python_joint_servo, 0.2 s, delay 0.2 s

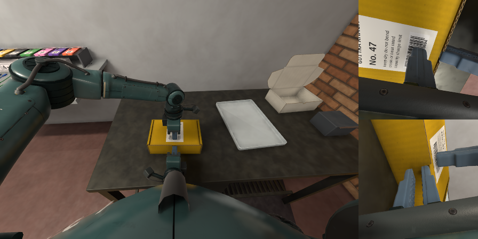R joints 10 11 -70 107 -54 -79 -15, 401 9 56, 94 -3 -34, 34 -1 94, 12. L joints 93 9 -114 81 101 -69 -23, 456 8 84, -8 0 -100, -100 3 8, 0. Torso joints 351. Base. Head -2 46. Camera 109 -2 550, 69 -2 -72, -3 -100 0
right.servo_j([0.172, 0.187, -1.219, 1.868, -0.939, -1.372, -0.268])
right.gripper.move(0.012)
left.servo_j([1.623, 0.164, -1.988, 1.421, 1.769, -1.206, -0.405])
left.gripper.move(0.000)
torso.move(0.351)
base.move(0.000, 0.000, 0.000)
head.move(-0.028, 0.805)

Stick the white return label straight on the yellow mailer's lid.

right.servo_j([0.177, 0.187, -1.214, 1.865, -0.933, -1.368, -0.270])
left.servo_j([1.624, 0.178, -2.006, 1.508, 1.767, -1.188, -0.343])
